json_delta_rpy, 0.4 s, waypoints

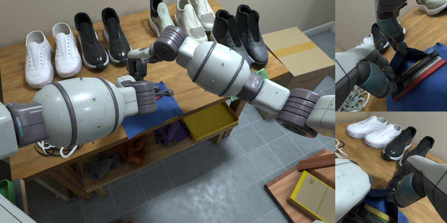R 766 58 818, -6 21 -98, 97 24 -1, 0, tips 21 51 152, 30 68 155, 6 65 153. L 685 125 807, 16 10 -98, -98 -5 -17, 6, tips 22 -45 153, 30 -72 154, 6 -70 155. Base. Camera 169 220 1495, 50 -25 -83, -43 -90 1

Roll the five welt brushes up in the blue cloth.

{"right": {"position": {"x": 0.2, "y": 0.0, "z": 0.1}, "thumb": {"thumb_x": 1.9, "thumb_y": 11.4, "thumb_z": -4.1}, "index": {"index_x": -0.7, "index_y": -9.4, "index_z": -3.3}, "middle": {"middle_x": 0.2, "middle_y": -1.1, "middle_z": -0.4}}, "left": {"position": {"x": 0.1, "y": 0.0, "z": -0.2}, "grip": 0.07, "thumb": {"thumb_x": -0.1, "thumb_y": 1.3, "thumb_z": 0.0}, "index": {"index_x": 0.0, "index_y": -1.1, "index_z": 0.0}, "middle": {"middle_x": 0.0, "middle_y": -1.0, "middle_z": -0.1}}, "base": {"forward": 0.1, "left": 0.0, "turn_left": 0.0}}
